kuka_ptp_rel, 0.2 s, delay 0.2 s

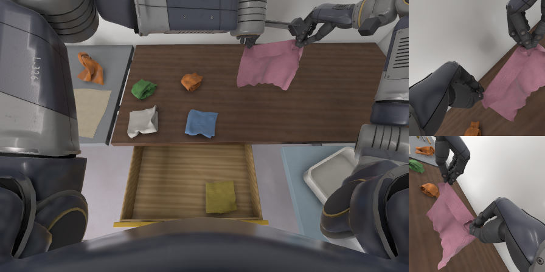R joints 48 66 -34 70 79 -85 -40, 604 -308 1073, 21 21 -96, 69 66 30, 0, tips 17 42 125, 22 49 125, 8 52 127, -13 47 121, -28 49 109. L joints -6 111 -111 71 62 -54 78, 603 -148 1073, 29 -10 -95, -91 27 -30, 0, tips 14 -40 124, 21 -51 126, 4 -46 125, -12 -47 122, -27 -49 109. Torso joints 572. Base. Head 0 63. Camera 98 -2 1413, 45 0 -89, 0 -100 0

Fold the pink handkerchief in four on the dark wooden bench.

; hold
